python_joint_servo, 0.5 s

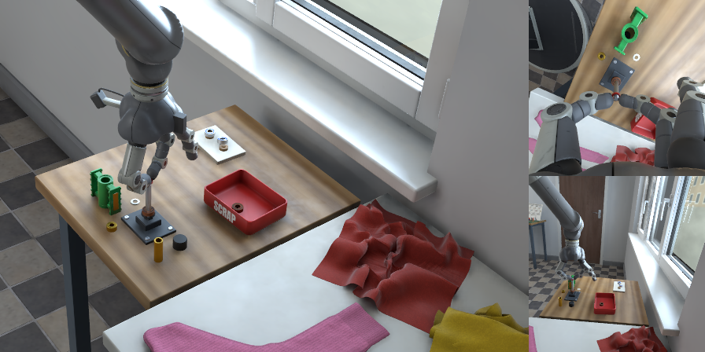R joints 9 23 -6 117 -8 47 -32, 513 -116 105, 0 0 -100, 100 4 0, 8, tips 0 -18 158, 30 106 171, 0 13 161, -30 105 171. Torso joints 669. Base. Camera -487 -713 1007, 74 29 -60, 42 -91 8
arm.servo_j([0.164, 0.394, -0.102, 2.050, -0.147, 0.813, -0.555])
arm.gripper.move(0.008)
arm.move_thumb(0.000, -0.018, 0.158)
arm.move_index(0.030, 0.106, 0.171)
arm.move_middle(0.000, 0.013, 0.161)
arm.move_ring(-0.030, 0.105, 0.171)
torso.move(0.669)
base.move(0.000, 0.000, 0.000)

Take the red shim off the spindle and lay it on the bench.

arm.servo_j([0.238, 0.421, -0.058, 1.961, -0.135, 0.849, -0.763])
arm.gripper.move(0.000)
arm.move_thumb(0.000, -0.014, 0.156)
arm.move_index(0.030, 0.098, 0.175)
arm.move_middle(0.000, 0.006, 0.156)
arm.move_ring(-0.030, 0.094, 0.176)
